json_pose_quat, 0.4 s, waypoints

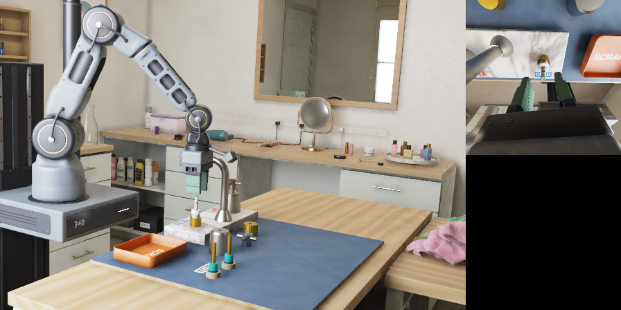R 386 178 148, 1 0 -100, 20 -98 0, 38. Base. Camera 1169 -1075 470, -47 87 -15, 87 48 5
{"arm": {"position": [0.386, 0.178, 0.148], "rotation": [0.001, -0.995, -0.101, -0.006], "gripper": 0.038}, "base": [0.000, 0.000, 0.000]}

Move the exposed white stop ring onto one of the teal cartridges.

{"arm": {"position": [0.386, 0.177, 0.097], "rotation": [0.001, -0.995, -0.101, -0.002]}}
